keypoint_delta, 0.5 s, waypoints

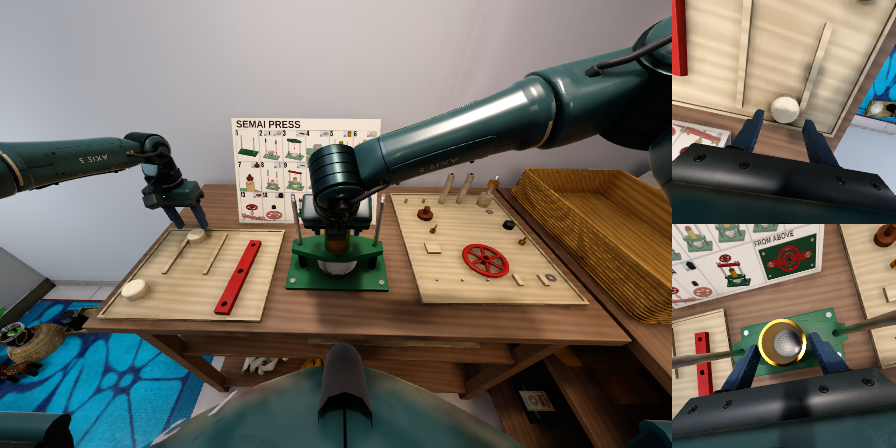R 2 320 339, 1 87 49, 100 0 -2, 70. L -389 403 449, 1 100 0, -100 1 1, 54. Base. Head 2 42. Camera 465, 0 67 74, 100 0 0

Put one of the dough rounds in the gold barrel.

R552427455499511478499511477 L500531494503500500494501501
